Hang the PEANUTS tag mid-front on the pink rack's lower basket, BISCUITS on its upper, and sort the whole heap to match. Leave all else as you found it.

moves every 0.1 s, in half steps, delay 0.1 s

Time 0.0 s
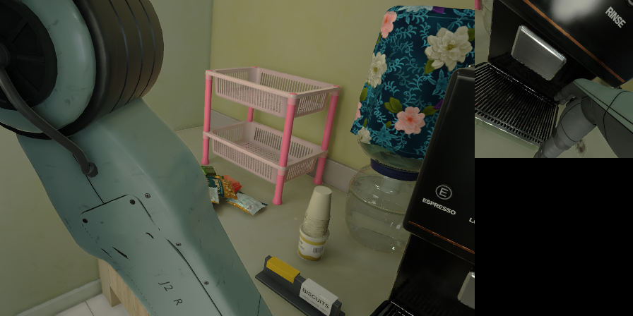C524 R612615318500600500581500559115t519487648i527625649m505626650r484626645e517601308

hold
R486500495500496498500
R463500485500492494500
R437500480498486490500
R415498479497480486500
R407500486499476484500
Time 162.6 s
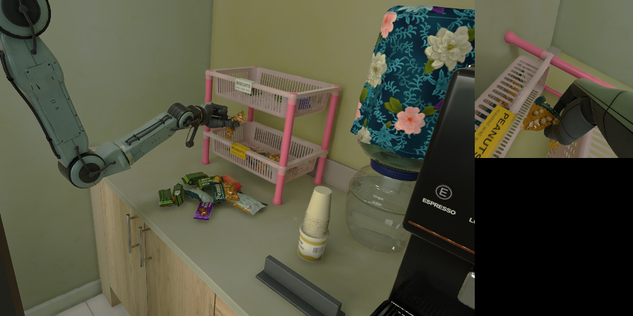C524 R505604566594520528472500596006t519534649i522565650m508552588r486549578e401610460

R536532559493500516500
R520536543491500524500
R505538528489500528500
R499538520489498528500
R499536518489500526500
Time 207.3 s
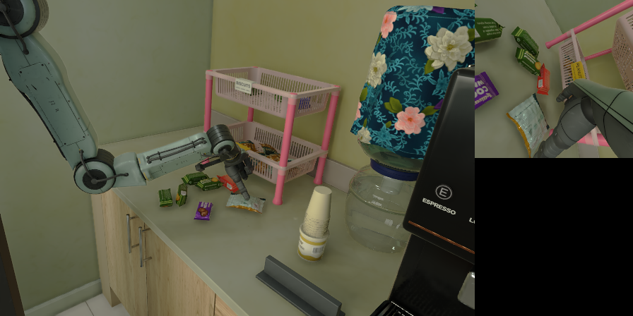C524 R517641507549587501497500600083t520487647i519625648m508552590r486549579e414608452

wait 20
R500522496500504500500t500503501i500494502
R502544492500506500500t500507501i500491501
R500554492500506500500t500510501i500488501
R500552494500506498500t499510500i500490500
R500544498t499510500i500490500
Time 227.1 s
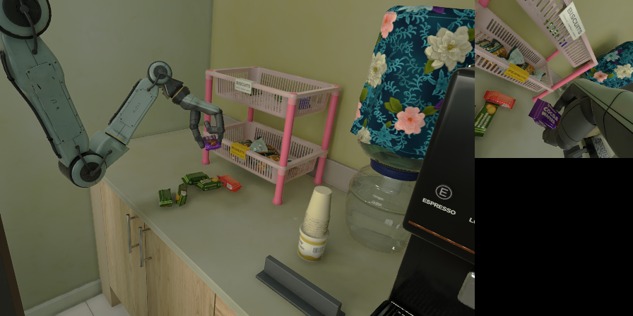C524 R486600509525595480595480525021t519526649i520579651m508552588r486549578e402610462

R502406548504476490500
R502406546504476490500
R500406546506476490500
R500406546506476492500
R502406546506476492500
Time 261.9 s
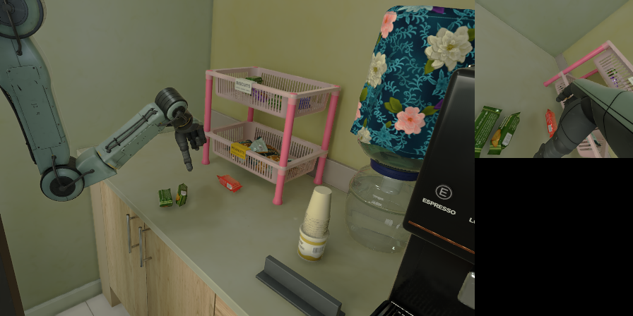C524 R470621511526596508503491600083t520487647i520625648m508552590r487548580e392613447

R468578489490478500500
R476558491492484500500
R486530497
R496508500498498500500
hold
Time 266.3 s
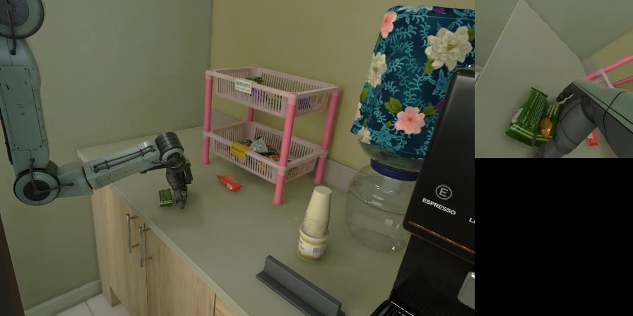C524 R462655508525597504485500599083t520487647i520625648m508552590r487548580e381613441

R500500500
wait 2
Rt500507502i500492502
Rt500511502i500489502
Rt500513501i500487501
Rt499512500i499489500
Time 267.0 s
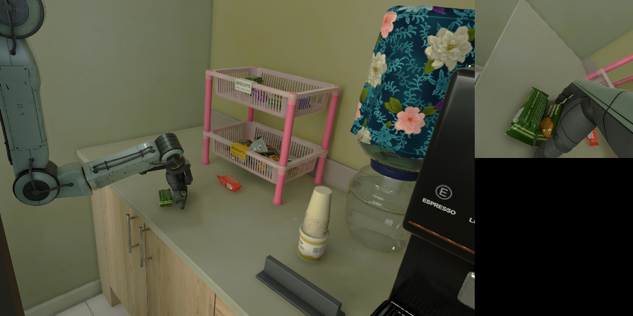C524 R462655508525597504485500599066t520497649i520613650m508552590r487548580e380613441

Rt499510500i499490500
Rt500510500i500490500
Rt500511500i500488500
Rt500512500i500488500
Rt500504500i500496500
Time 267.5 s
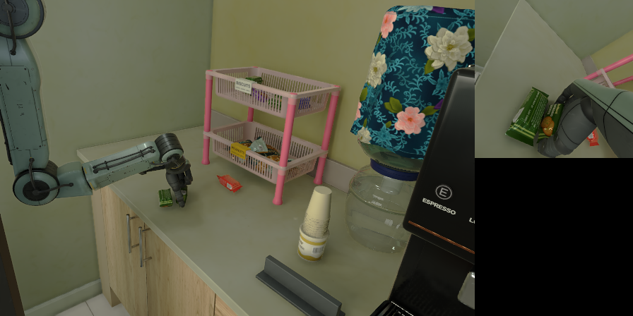C524 R462655508525597504485500599051t519507649i519603650m508552590r487548580e380613441

Rt500508500i501492500m500500497r500500497
R500496500t501511500i502488500m500500496r500500496
R500480500m500500496
R500462500t500512500m500500496r500500497
R500444500i500489500m500500496r500500497
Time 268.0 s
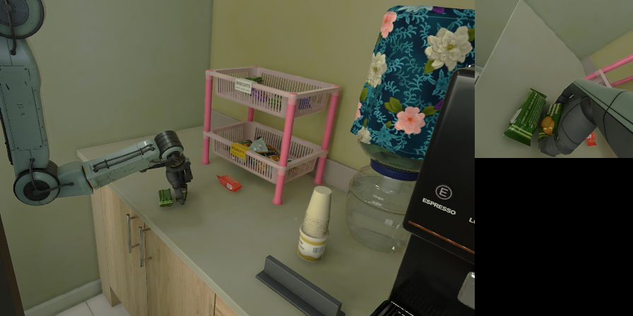C524 R462652508525597504485500599048t520509649i520600650m508552585r487548576e381613441

R500430500m500500496r500500497
R500436500t501511500m500500496r500501497
R500452500i501489499m500500496r500501497
R500474500m500500496r500501497
Rt500511499m500501497r500501497
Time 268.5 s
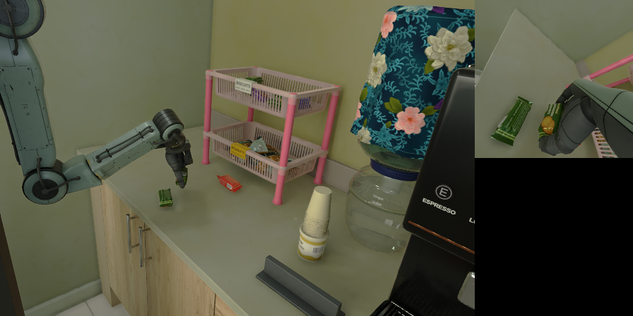C524 R462636508525597504485500599045t520511649i519598650m508552578r487550570e385613443

Rt500512499i501489499
Rm500502499r500501498
Rr500502499
Rt500512500i501488500
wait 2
Rt501511499i501488499
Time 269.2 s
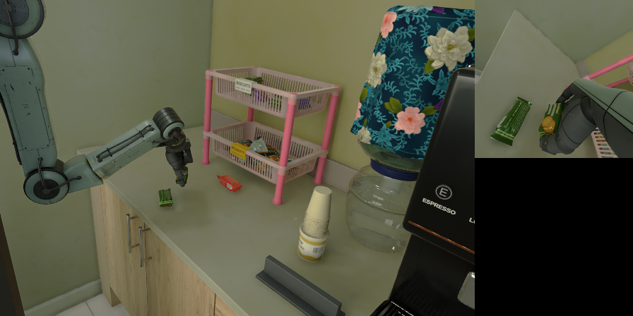C524 R462636508525597504485500599044t519513649i519598650m508554576r486552568e385613444

R508486502502504500500
R520462505506510500500
R532438509510518502500
R542418510512524502500
R546408510514526499500
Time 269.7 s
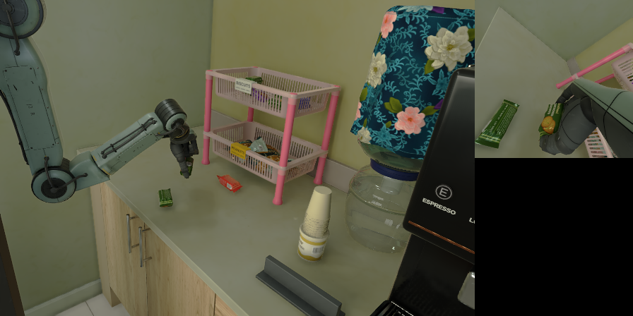C524 R467626510525597507495494600044t519513648i519597650m508554576r486552568e389613445

R546404510516526499500
R547404512516526497500
R547406512514528497500
R546406510514528497500
R544406510512528496500
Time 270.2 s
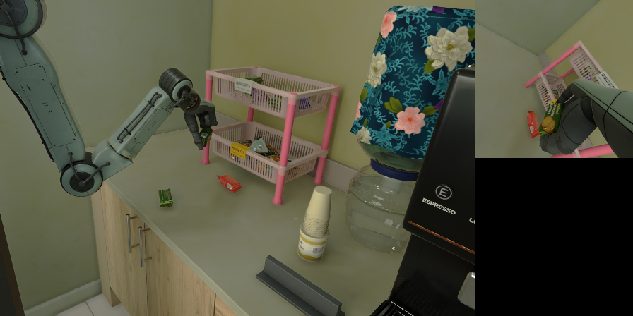C524 R481599513529595513521480596043t519513648i519597650m508554576r486552568e405611451

R544406510512528496500
R542404510512526494500
R542404510510526494500
R542404510510528494500
R542404510510528494500
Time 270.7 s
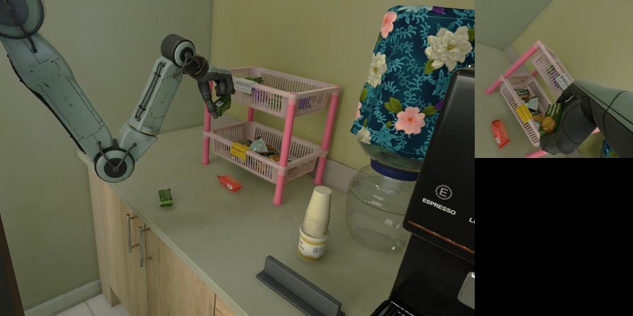C524 R493572516536592515544469584043t519513648i519597650m508554576r486552568e423604460

R545406512508526494500
R551412518504526496500
R559420528500524498500
R572432539496520502500
R580448549492514506500
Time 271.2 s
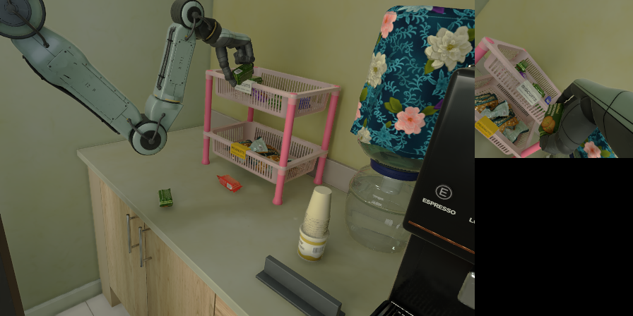C524 R508548521542590509562464570043t519513648i519597650m508554576r486552568e441588475

R582466553490510508500
R582482555488504510500
R578492555486502511500
R570498551488500508500
R564502550488498508500
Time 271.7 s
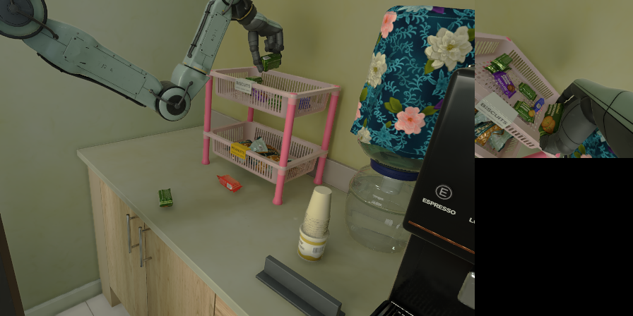C524 R530541536532595496570480568043t519513648i519597650m508554576r486552568e455567488

R562504546488500510500t500511500
R558508542490500508500
R554512540492498508500
R552522538492498508500
R549544536492498506500t501512499
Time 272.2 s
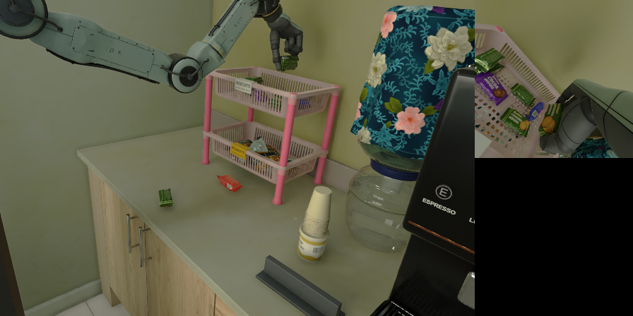C524 R546542547521597486571494570044t519513649i519597650m508554576r486552568e462548495

R545568534494498504500
R531582525498498502500
R517586515500500500500
R506580508
R502562504
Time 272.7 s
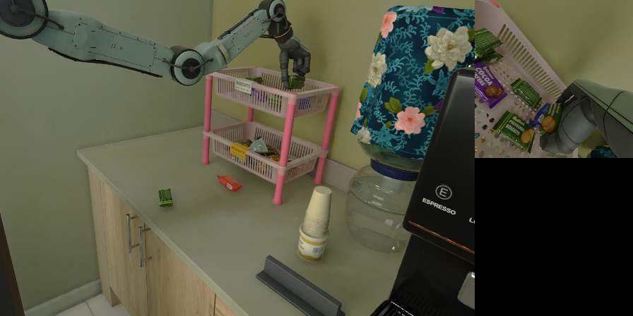C524 R555561554517597481572501570043t520514648i519597650m508554576r486552568e463543497

R500534502
hold
R500500500
Ri501488499
hold
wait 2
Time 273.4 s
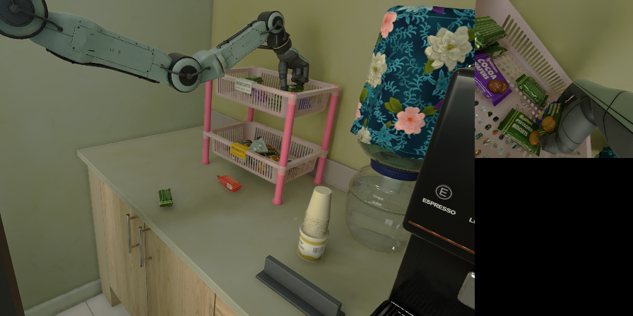C524 R555568554518597482571500570043t520514648i519597650m508554576r486552568e462547496

hold
R500502500t500506500i501494500m500499502r500499502
Rt500495501i501506501m500499507r500498506
Rt500487500i501514500m500497510r500497510
Rt500487500i500514500m500501509r500499507
Ri500510499m500500507r500499506
Rr500499503
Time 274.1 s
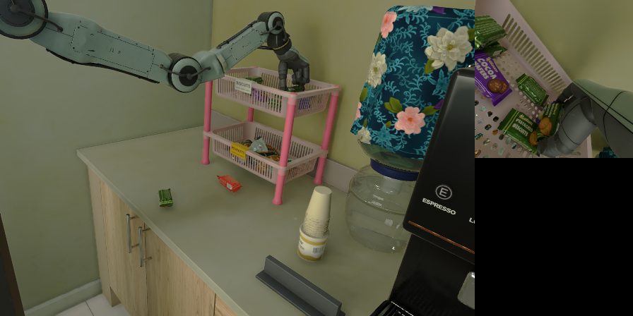C524 R555568554518597482571500570063t520501649i520612650m508553587r487549577e462548496

Ri500500499
hold
R498496498
R498474498i500500501
R496446496
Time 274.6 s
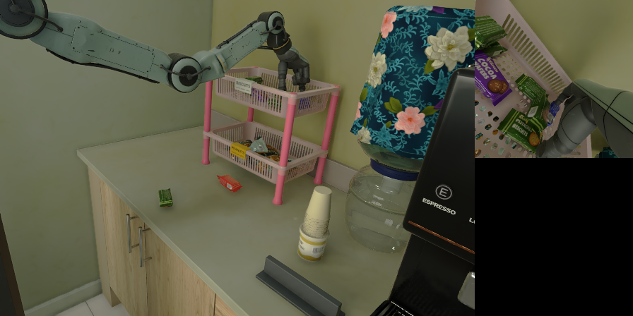C524 R555567554518597482571500570065t519498649i520613649m508552589r487548580e462547496

R490418492
R483408487502500498500
R471420477504500496500
R457442468506500494500
R451460464508500492500
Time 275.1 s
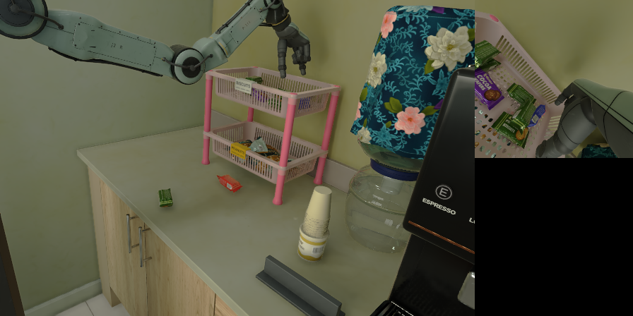C524 R550546550521597485571496570065t519498649i520613650m508552590r487548580e463545496

R448478462508500492500
R446492458508500492500
R442498456510500492500
R438502454510500492500
R434504453510500490500
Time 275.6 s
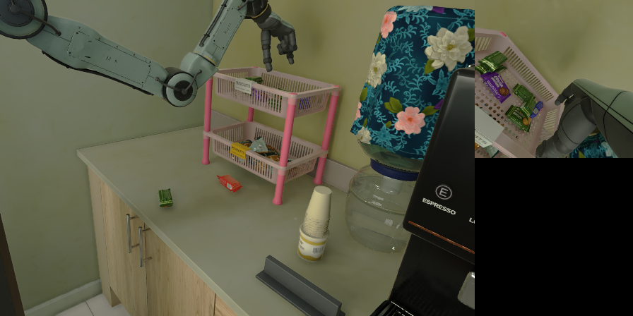C524 R537541540530595493570483569065t519498649i520613650m508552590r487548580e459559492

R428508449510502490500
R422514445512502490500
R418526445510504492500
R416538447508506494500
R418550453504506496500
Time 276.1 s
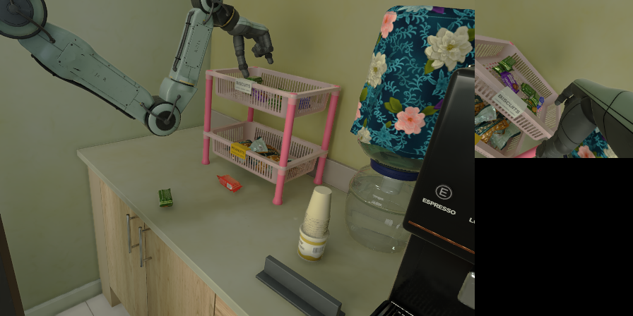C524 R517544526540591503568467565065t519498649i520613650m508552590r487548580e448579483

R424560461500508500500
R431572469498510502500
R437580474496510506500
R441586480494512508500
R445588486492512510500
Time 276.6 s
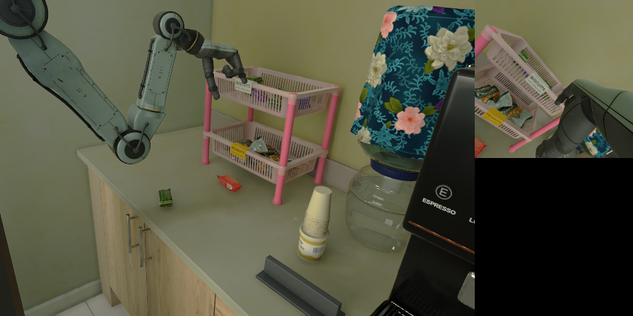C524 R496561516542591502572465559065t519498649i520613650m508552590r487548580e427598474

R449590488490512510500
R451590488492514510500
R449590488492512510500
R449588486492512510500
R449588486494512510500
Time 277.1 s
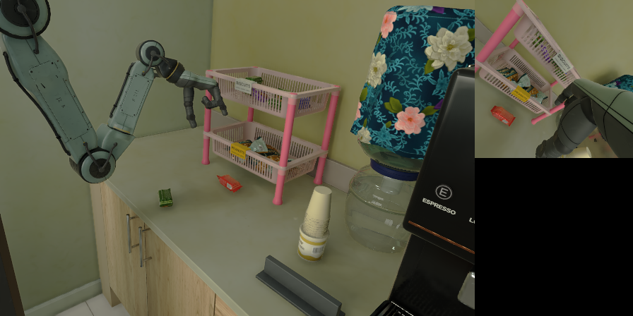C524 R481586512533594491582476552065t519498649i520613650m508552590r487548580e405609463

R451588488494512510500
R451590488494512510500
R449590488494512510500
R449588486494512510500
R451588486496512512500
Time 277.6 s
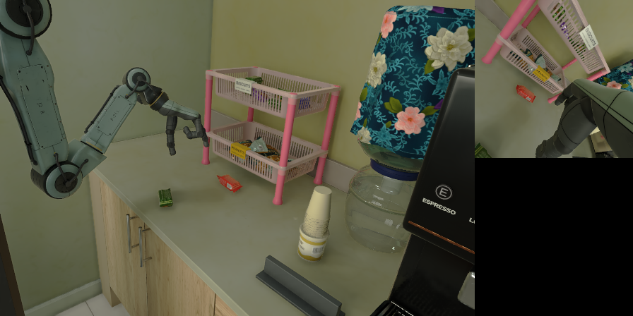C524 R465613507522596481590488542065t519498649i520613650m508552590r487548580e385613445

R451588486496512512500
R451588488496512510500
R456580490496512510500
R466562489498508508500
R478538493500504506500
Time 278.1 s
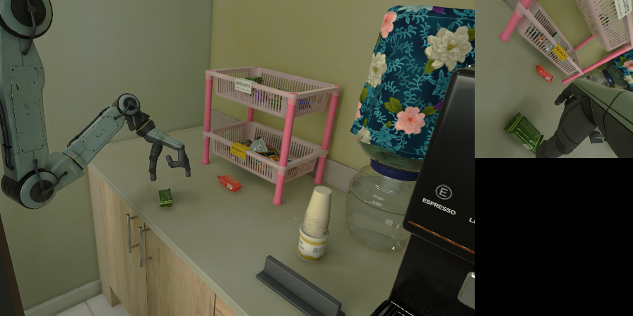C524 R453635503511597476595497532065t519498649i520613650m508552590r487548580e379613435

R490516498500502504500
hold
hold
R500500500
hold
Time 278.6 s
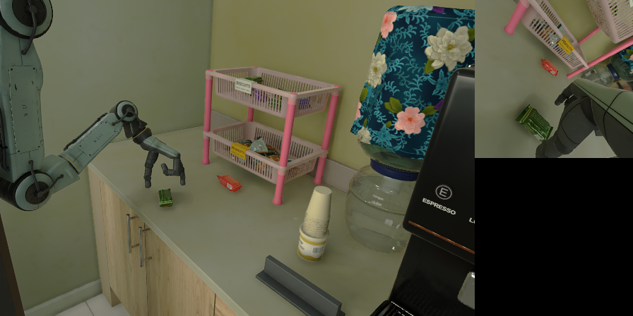C524 R450640503508597476595500530065t519498649i520613650m508552590r487548580e377613433

hold
hold
R502522500t500503500i500498500
R500544500t500507500i500495500
R500554500t500509500i500492500
R500552500t500510500i500490500
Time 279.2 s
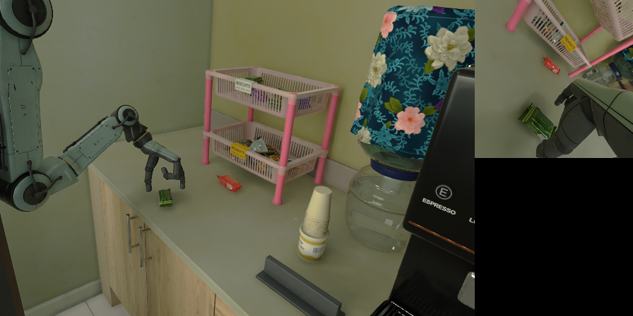C524 R450645502507597476595500530061t520502649i520611650m508552590r487548580e377612431

R500544498t500511500i500490500
R500530498t500510500i500490500
R500514500t500510500i500490500
Rt500509500i500490500
Rt500509500i500490500
